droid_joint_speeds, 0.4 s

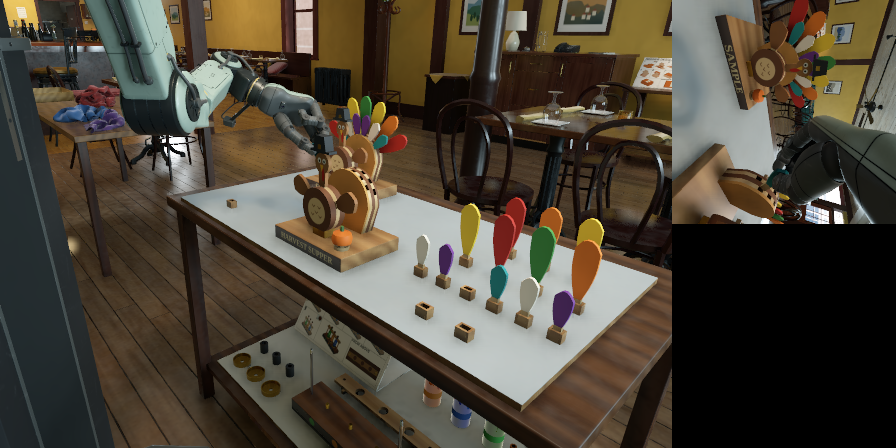R joints -88 20 80 -62 -98 18, 303 472 193, 53 -60 -61, 75 66 1, 1, tips 20 45 148, 30 66 150, 8 64 150, -14 52 67. Torso joints 698. Base. Camera 370 -538 420, -2 93 -38, 100 2 1

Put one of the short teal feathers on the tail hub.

[0.01, 0.00, 0.00, 0.00, 0.01, 0.00, 1.00, 0.000, 0.000, 0.000, 0.000, 0.000, 0.000, 0.000, 0.000, 0.000, 0.000, 0.000, 0.000, 0.000, 0.000, 0.000, 0.000]
